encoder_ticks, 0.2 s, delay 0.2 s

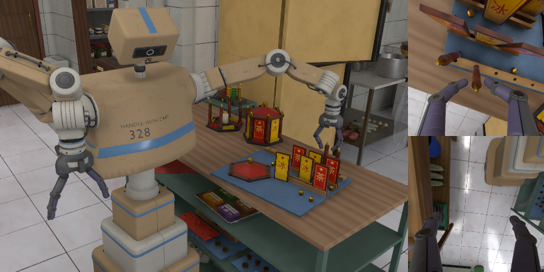R joints -8 138 21 129 -60 38 63, 290 -372 243, 0 0 -100, 0 100 0, 126, tips 0 -74 146, 0 74 147. L joints -53 132 1 52 -45 53 121, 377 660 127, 0 0 -100, -93 -38 0, 29, tips 0 23 145, 0 -23 146. Torso joints 429. Base. Camera 1140 -734 790, -68 63 -38, 67 74 1
1956,3616,2292,3510,1370,2479,2767,126,0,-74,146,0,74,147,1440,3547,2058,2644,1534,2649,3425,29,0,23,145,0,-23,146,429,0,0,2048

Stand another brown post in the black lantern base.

1956,3616,2291,3510,1370,2479,2767,126,0,-74,146,0,74,147,1440,3547,2058,2644,1534,2649,3425,16,0,15,145,0,-13,146,429,0,0,2048
